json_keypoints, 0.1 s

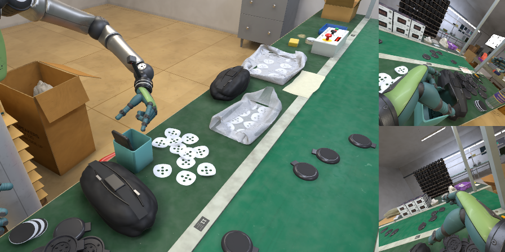R 484 -244 267, 68 65 -33, 73 -60 33, 96, tips 15 -12 123, 21 106 124, 4 106 125, -13 107 122, -28 104 102. L 483 181 168, -18 -88 -44, -98 21 -4, 67, tips 15 9 124, 15 -102 125, 6 -44 74, -10 -40 66, -21 -39 59. Camera 930 -430 701, -30 75 -59, 92 39 2
{"right": {"points": [402.1, -322.1, 306.7, 441.3, -209.3, 247.6, 526.2, -278.6, 285.5], "thumb": [14.9, -12.0, 123.1], "index": [21.1, 105.6, 124.2], "middle": [3.9, 106.3, 125.3], "ring": [-12.6, 106.7, 121.6], "little": [-28.2, 104.3, 102.2]}, "left": {"points": [504.0, 286.5, 221.0, 440.5, 190.2, 166.6, 524.9, 171.6, 169.7], "thumb": [15.2, 8.9, 124.0], "index": [14.8, -101.7, 125.0], "middle": [6.1, -43.6, 74.3], "ring": [-10.0, -40.0, 66.1], "little": [-21.4, -39.3, 59.2]}}

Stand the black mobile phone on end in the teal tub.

{"right": {"points": [402.0, -322.0, 306.8, 441.3, -209.2, 247.5, 526.2, -278.5, 285.5]}, "left": {"points": [510.1, 312.1, 253.8, 446.5, 215.6, 199.7, 530.8, 197.0, 202.7], "thumb": [15.2, 8.7, 124.0], "index": [14.6, -101.7, 125.1], "middle": [6.2, -43.7, 73.8], "ring": [-10.0, -39.9, 65.5], "little": [-21.2, -39.3, 59.2]}}
